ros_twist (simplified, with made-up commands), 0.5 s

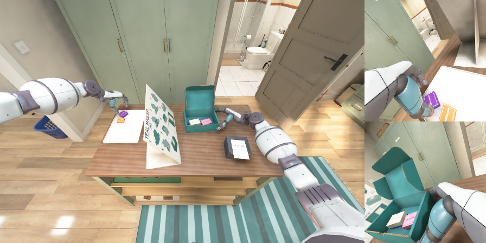R 740 -228 886, -7 86 -50, 100 8 -1, 119, tips 21 -21 147, 30 143 146, 6 141 148. L 816 435 929, 2 -1 -100, -86 51 -3, 61, tips 21 -17 153, 30 -98 155, 5 -99 155. Base. Head 0 47. Camera 109 0 1547, 68 0 -73, 0 -100 0

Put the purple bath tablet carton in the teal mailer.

right_twist: {linear: {x: 0.000, y: 0.000, z: 0.000}, angular: {x: 0.00, y: 0.00, z: 0.00}}
right_gripper: {position: 0.119}
right_thumb: {thumb_x: 0.000, thumb_y: 0.000, thumb_z: 0.000}
right_index: {index_x: 0.000, index_y: 0.000, index_z: 0.000}
right_middle: {middle_x: 0.000, middle_y: 0.000, middle_z: 0.000}
left_twist: {linear: {x: -0.003, y: 0.005, z: -0.089}, angular: {x: 0.00, y: 0.01, z: -0.06}}
left_gripper: {position: 0.061}
left_thumb: {thumb_x: 0.000, thumb_y: 0.000, thumb_z: 0.000}
left_index: {index_x: 0.000, index_y: 0.000, index_z: 0.000}
left_middle: {middle_x: 0.000, middle_y: 0.000, middle_z: 0.000}
cmd_vel: {linear: {x: 0.000, y: 0.000}, angular: {z: 0.000}}
head: {pan: 0.00, tilt: 0.00}
